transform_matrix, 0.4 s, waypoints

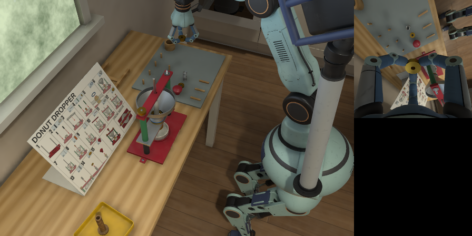R 487 -192 271, 1 0 -100, -53 85 -1, 26, tips 0 -21 131, 18 11 131, -18 11 131. Base. Camera 86 862 1120, 24 -60 -77, -93 -37 0
matrix: -0.848 -0.530 0.010 0.487 -0.530 0.848 -0.001 -0.192 -0.008 -0.007 -1.000 0.271; gripper: 0.026; thumb: 0.000 -0.021 0.131; index: 0.018 0.011 0.131; middle: -0.018 0.011 0.131
base: 0.000 0.000 0.000

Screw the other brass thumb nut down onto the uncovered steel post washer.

matrix: -0.642 -0.766 0.005 0.480 -0.766 0.642 0.008 -0.034 -0.009 0.001 -1.000 0.296; gripper: 0.012; thumb: 0.000 -0.014 0.128; index: 0.010 0.006 0.126; middle: -0.010 0.006 0.126
